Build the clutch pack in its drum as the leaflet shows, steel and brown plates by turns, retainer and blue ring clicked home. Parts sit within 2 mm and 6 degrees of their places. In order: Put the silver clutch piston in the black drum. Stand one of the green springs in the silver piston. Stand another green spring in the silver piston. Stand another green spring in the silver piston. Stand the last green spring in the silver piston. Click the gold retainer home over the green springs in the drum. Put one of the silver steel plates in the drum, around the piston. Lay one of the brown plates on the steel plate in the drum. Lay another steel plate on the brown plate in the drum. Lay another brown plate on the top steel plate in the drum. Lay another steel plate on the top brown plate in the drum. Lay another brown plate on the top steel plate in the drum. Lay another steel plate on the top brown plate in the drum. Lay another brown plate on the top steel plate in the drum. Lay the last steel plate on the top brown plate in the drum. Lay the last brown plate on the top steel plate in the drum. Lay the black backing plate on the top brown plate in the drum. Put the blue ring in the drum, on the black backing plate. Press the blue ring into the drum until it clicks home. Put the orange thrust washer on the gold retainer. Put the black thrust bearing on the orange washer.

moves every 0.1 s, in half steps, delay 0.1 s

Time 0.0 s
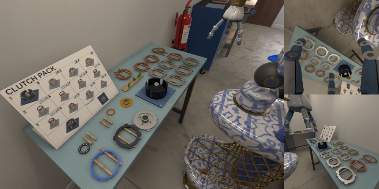C544 R611580444500600500449500414142t500418647i571541647m429541647e647509373

hold
B503498499
B511495495
B522489490
B531484486
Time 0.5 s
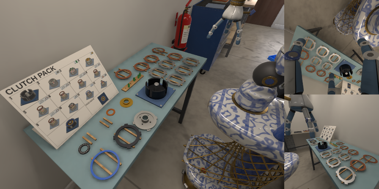C544 R609580448500600500448500415142t500418647i571541647m429541647e644509377

B537481484
B540480482
B540480482
B537481483
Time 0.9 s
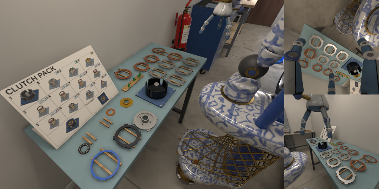C544 R603580466500600500444500417142t500418647i571541647m429541647e635509392

B531484486
B522489490
B511495495
hold
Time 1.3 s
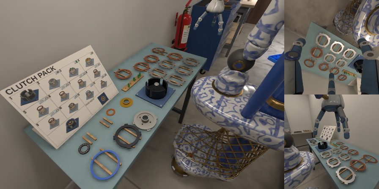C544 R601580477500600499441499419142t500418647i571541647m429541647e630509402

hold
hold
hold
hold
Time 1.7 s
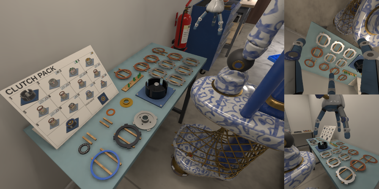C544 R601580477500600500441500419142t500418647i571541647m429541647e630509402

R474502496500502500500t500502500i499499500m501499500
R443506491500504500500t500507500i494497500m506497500
R418512481500508500500t500512500i490494500m510494500
R405518472500510500500t500511500i490495500m510495500
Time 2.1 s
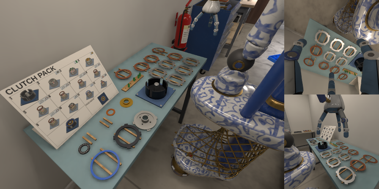C544 R590581474500600500439500421134t500425647i565537647m435537647e627508404

R399522465500510502500t500509500i491495500m509495500
R398522459500510502500t500506500i491495500m509495500
R401520452500510502500t500505500i491494500m509494500
R403520446500510502500t500505500i491495500m509495500
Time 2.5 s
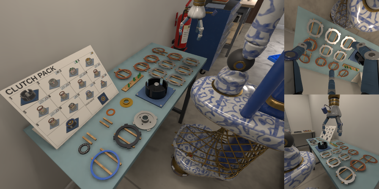C544 R569586466501600500433501426109t500435647i553531647m447531647e621508406

R404520440498510502500t500506500i491495500m509495500
R408520436498510502500t500507500i491495500m509495500
R414520431500510502500t500508500i491494500m509494500
R415520425500510502500t500508500i490494500m510494500
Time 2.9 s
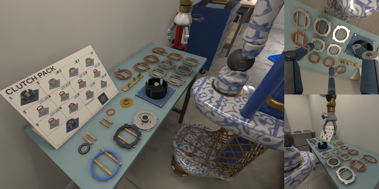C544 R550590453501600500427501431088t500444647i543525647m457525647e614508408

R421520421498510502500t500508500i490494500m510494500
R423522420498510502500t500508500i490494500m510494500
R426522416498510502500t500509500i495497500m505497500
R430522414498510502500t500512499i496498499m504498499
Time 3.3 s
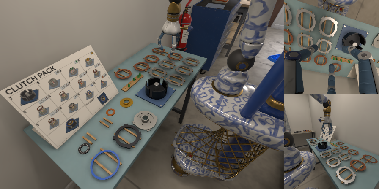C544 R534595436501600500422501437065t500454647i532518647m468518647e606508409

R436522411500510502500t500509499
R440524409500510502500t500509498i485492496m515492496
R442524407498510502500t500501500i499499500m501500500
R443526405498510502500t500504500i496497499m504498499
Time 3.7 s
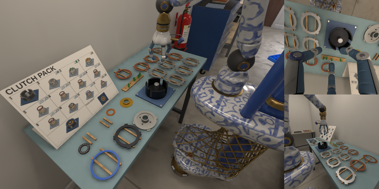C544 R521600416501600500418501443045t500464646i524514645m476514645e596510408

R447528402498510502500t500501501i506503502m494503502
R453530402498510502500m496502501
R457534401498510502500
R459536401500510502500
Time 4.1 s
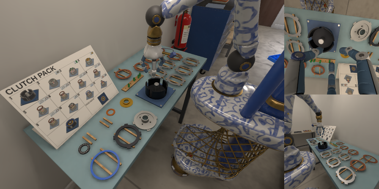C544 R511607396501600500414501449052t500465646i529517647m471517647e585514404

R463540403500510502500i501501500
R467544402498510502500
R471552402498510502500
R478558408498510502500
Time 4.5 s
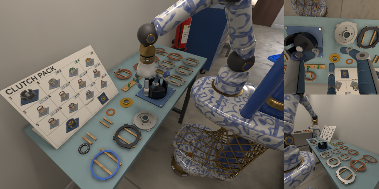C544 R503616375500600500410501456053t500465647i530517647m470517647e573520397

R485566417498510502500
R490570429500508502500
R496566450500506500500e471530462
R498554474498506500500
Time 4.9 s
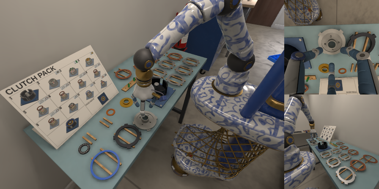C544 R501630360501600501408501462053t500465647i530517647m470517647e565528388

R499530492
R500512500
hold
hold
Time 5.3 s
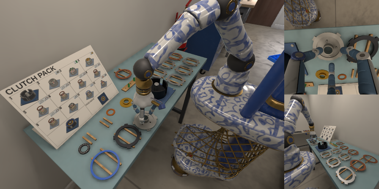C544 R501635358500600500407500463053t500465647i530517647m470517647e563529387

R500498500
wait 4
R500498502
hold
hold
hold
R502504502500488500500
R505508506500478500500
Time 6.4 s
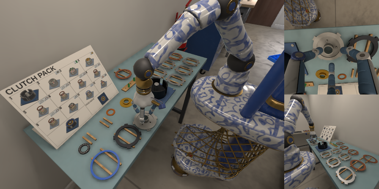C544 R501634359500600500407500462053t500465647i530517647m470517647e564529387

R505508506500474500500
R505508506500472502500
R505510506500472502500
R505508506500472500500
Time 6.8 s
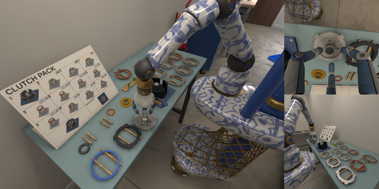C544 R502636360499600500417500445053t500465647i530517647m470517647e563529389

R505508506500472500500
R504510504502474500500
R504516504502484500500
R502520502
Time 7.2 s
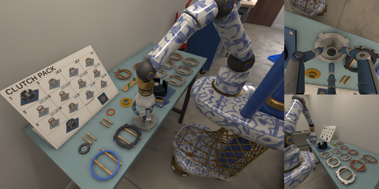C544 R503639361500600501429500430053t500465647i530517647m470517647e562530390

R500520500
R500516500
R500508500
hold
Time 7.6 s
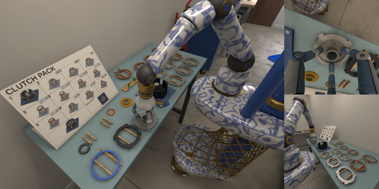C544 R503643361500600501429500429053t500465647i530517647m470517647e561531390

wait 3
Rt500505500i495497500m505497500
Rt500511500i490494500m510494500
Rt500512500i489494500m510494500
Rt500501500i497498499m503498499
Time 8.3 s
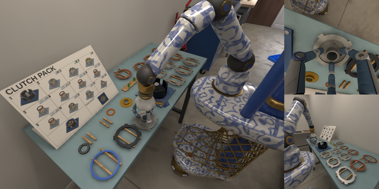C544 R503643361500600501429500429042t500471647i524514647m475515647e561531390

Rt500504497i494497496m507495496
Rt500504497i492495495m508495495
R500498502t500505497
R500492500t500508498i491495497m510494497
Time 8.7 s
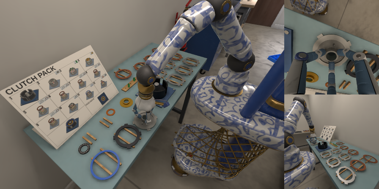C544 R503643361500600501429500429033t500474645i521512645m479512645e561531390

R500476500t500509497i489494496m511494496
R502458502498502500500t500511497i488493495m512493495
R505440512498510500500t500508497i491495496m509495496
R510430527500522500500t500509497i490494495m510493495
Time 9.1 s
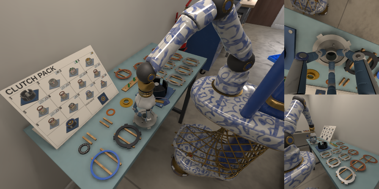C544 R503637361499600500428500430032t500475646i520512645m480512646e564527391

R516432545500530500500t500510496i488493494m512492494
R522442562500534498500t500511496i486492494m514491494
R525454576500536498500
R527464582500538500500
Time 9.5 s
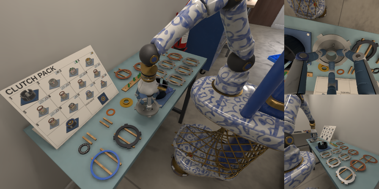C544 R507624372500600500415499448032t500475646i520511645m480512646e574520397

R529472584502538500500m513491493
R530480586502538498500
R530488586500538498500
R530494586500536498500
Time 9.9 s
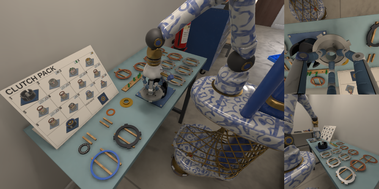C544 R513619390499600500404499474032t500475646i520511646m480512646e583515402

R529500584500536500500
R527508580502536500500
R522514566502532498500
R516520547500526498500
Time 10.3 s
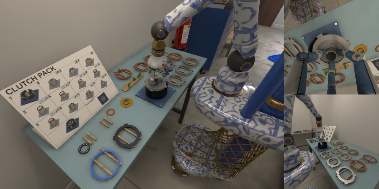C544 R519620407499600500400499500032t500475646i520511646m480512646e587513406

R508516525500516500500
R505508512
R502500502
hold
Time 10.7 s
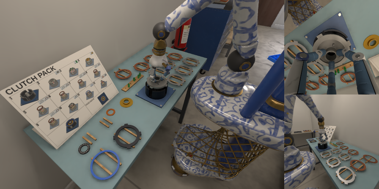C544 R521623412500600500400500510032t500475646i520511646m480512646e587513407

hold
hold
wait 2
R498500496500502500500
R495502492
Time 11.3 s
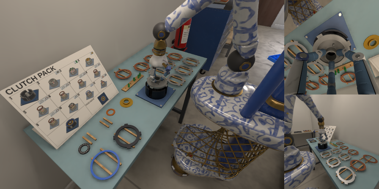C544 R520623412500600500401500510032t500475646i520511646m480512646e586513407

R495502494500502500500
R500502498
R500506500
R500512500
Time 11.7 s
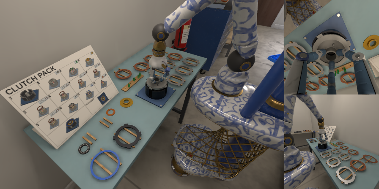C544 R520624411500600500401500511032t500475646i520511646m480512646e585514406

R500520500
R500528500
R500534500
R500536500
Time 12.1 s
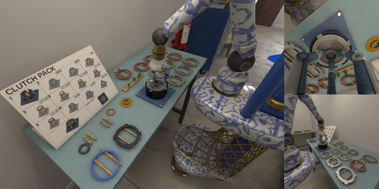C544 R520630411500600500401500511032t500475646i520511646m480511646e582515407

R500534500
R500532500
R500524500
R500514500
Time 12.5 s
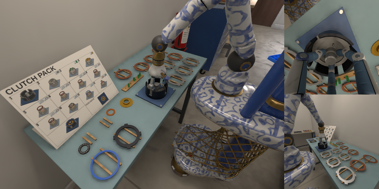C544 R520637411500600500401500511032t500474646i520511646m480511646e577517407

R500506500
Rt500512495i488492494
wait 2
R500502500t500506498i494496497m506495497
R500504500t500500501i499500500m501500500
R500502500t500499500i501501500m499500500
R500500500t500499500i501501500m499501500
R500496500t500498499i502501500m498501500
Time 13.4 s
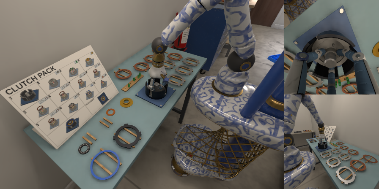C544 R520638411500600500401500511035t500472647i521512646m478512646e577518407

R500488500i502501500m498501500
R500468500t500498500
R500452502t500499500i503502500m498501500
R495446507500502500500m498501500
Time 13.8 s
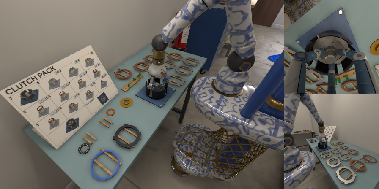C544 R520632411500600500401500511040t500471646i523513646m476513646e581516407

R483452516500506500500i503502501
R463464533500518498500m498501501
R444476551500528498500
R431488564500532500500
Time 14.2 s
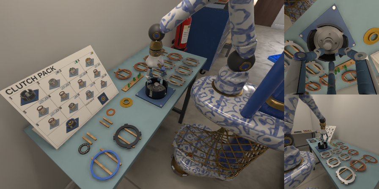C544 R513624417500600500403500523043t500470646i526515647m474515647e579517408

R428496569500534500500t500499501
R426504569500534500500e437542514
R426512569502536502500
R429524562502536502500
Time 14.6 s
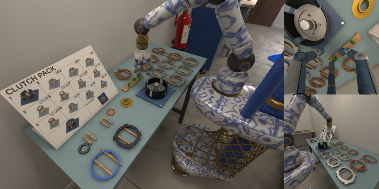C544 R497624432501600500412501547044t500469647i526515647m474515647e566525412

R439532558500534502500
R455538540500526502500
R474538524502518502500
R489526509502510502500
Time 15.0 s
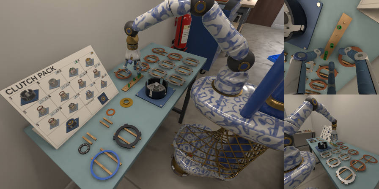C544 R487632441501600500423501564044t500469647i526515647m474515647e555535416

hold
R502500500500500502500
hold
hold
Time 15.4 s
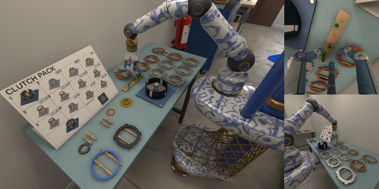C544 R486633441500600500424500565044t500469647i526515647m474515647e555536416

hold
Rt500506500i496497500m482511500
R500500500m481511501
Ri496498500m481511500
Rm489506499
